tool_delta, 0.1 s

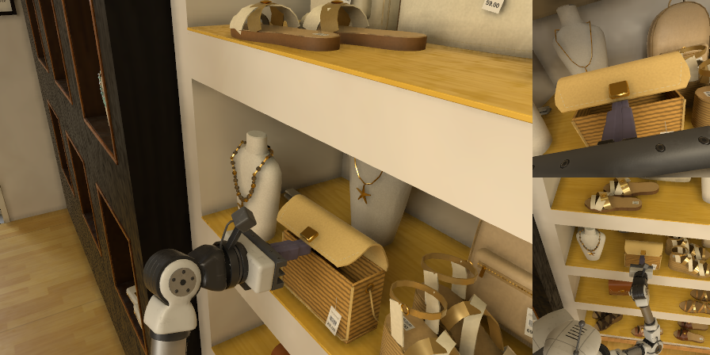R 58 409 605, 83 15 53, 54 0 -84, 0. Camera 555, 0 42 91, 100 0 0

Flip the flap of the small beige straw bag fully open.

R535501524499502500500
